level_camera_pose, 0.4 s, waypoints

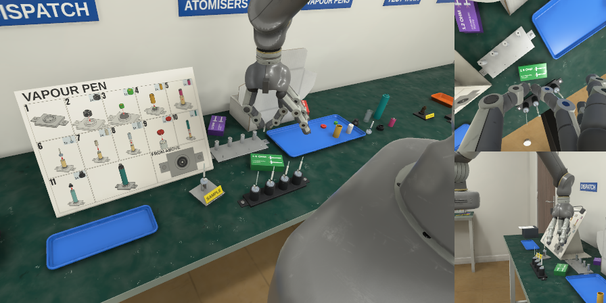R 129 397 655, 10 99 3, 98 -9 -19, 0, tips 0 -13 176, 30 111 168, 0 10 179, -30 111 167. Camera 1354, 3 61 79, 100 -6 0
R532599414510599503598491481000t500500500i500500500m500500500r500500500

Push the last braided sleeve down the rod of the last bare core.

R528599389510599502599490486000t500504499i500499500m500494498
